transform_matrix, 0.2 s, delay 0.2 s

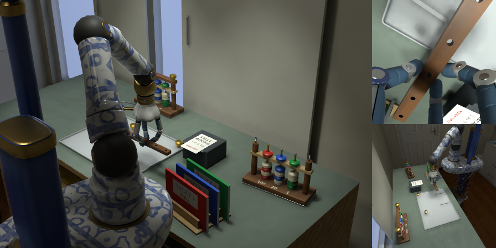R 421 294 118, 0 1 -100, 100 3 0, 22, tips 0 -24 147, 14 10 145, -12 10 145. Base. Camera -580 -876 1029, 62 61 -49, 70 -72 -1
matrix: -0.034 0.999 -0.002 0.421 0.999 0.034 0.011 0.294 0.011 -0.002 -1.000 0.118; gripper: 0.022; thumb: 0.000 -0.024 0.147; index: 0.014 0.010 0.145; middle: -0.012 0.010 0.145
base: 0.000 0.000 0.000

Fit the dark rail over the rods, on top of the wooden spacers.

matrix: -0.065 0.998 -0.001 0.480 0.998 0.065 0.003 0.185 0.003 -0.001 -1.000 0.157; gripper: 0.007; thumb: 0.000 -0.018 0.144; index: 0.012 0.007 0.144; middle: -0.009 0.005 0.144
